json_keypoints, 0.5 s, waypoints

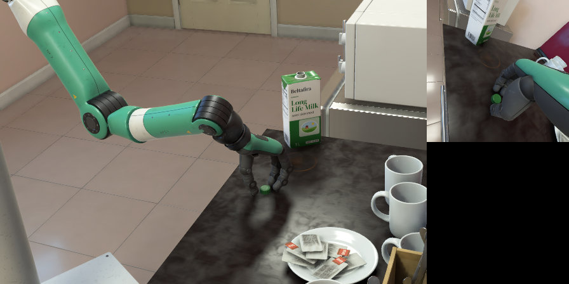R 386 -575 20, 0 0 -100, 99 -17 -1, 34, tips 22 31 153, 33 85 155, 9 85 155. Camera -408 -1652 895, 46 74 -49, 82 -56 -9
{"arm": {"points": [386.1, -575.3, 140.5, 359.1, -570.6, 20.6, 412.0, -579.7, 20.4], "thumb": [21.6, 31.1, 153.4], "index": [33.4, 85.2, 154.5], "middle": [8.7, 85.2, 154.5]}}

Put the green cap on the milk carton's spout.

{"arm": {"points": [386.0, -575.3, 140.2, 373.0, -573.1, 20.2, 398.3, -577.4, 20.1], "thumb": [21.7, 39.9, 153.5], "index": [33.4, 75.5, 154.6], "middle": [8.7, 75.0, 154.5]}}
